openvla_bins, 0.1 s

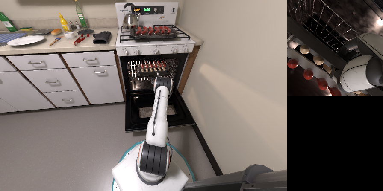R 154 -276 1165, -14 -98 17, 0 18 98, 28, tips 31 86 160, 29 136 176, 4 135 178, -19 129 172, -40 114 154. Base. Head -40 46. Camera 1253, 0 -69 -72

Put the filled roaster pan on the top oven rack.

128 128 128 130 129 127 25 128 128 128 128 128 128 128 128 128 128 128 128 128 128 128 128 128 128 128 128
